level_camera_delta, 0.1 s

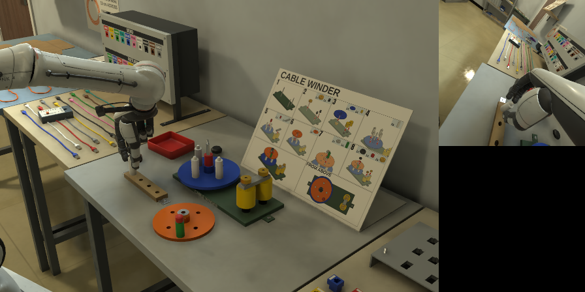R -254 636 1209, 0 100 0, -43 0 90, 32, tips 22 40 176, 33 93 178, 9 93 178, -14 57 94, -30 55 85. Base. Camera 700, -1 45 89, 100 2 0

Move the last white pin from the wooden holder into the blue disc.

R500500500500500500492t500504500i500496500m500495500r500500500l500500500 B500500500
